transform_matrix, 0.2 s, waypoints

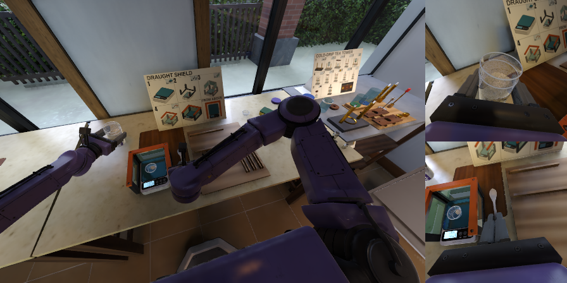R 450 10 100, 74 4 -67, 6 -100 0, 6. L 691 281 126, 89 -38 -25, -45 -84 -32, 65. Base. Head -16 49. Camera 125 -21 592, 63 -18 -75, -28 -96 0
right matrix: 0.672 0.062 0.738 0.450 0.043 -0.998 0.045 0.010 0.739 0.002 -0.673 0.100; gripper: 0.006
left matrix: 0.085 -0.446 0.891 0.691 -0.393 -0.837 -0.381 0.281 0.916 -0.318 -0.247 0.126; gripper: 0.065
base: 0.000 0.000 0.000
head: -0.279 0.855

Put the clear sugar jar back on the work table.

right matrix: 0.672 0.063 0.738 0.457 0.044 -0.998 0.045 0.008 0.740 0.002 -0.673 0.052; gripper: 0.000
left matrix: 0.184 -0.320 0.929 0.748 -0.266 -0.926 -0.266 0.280 0.946 -0.198 -0.255 0.126; gripper: 0.055
head: -0.277 0.853
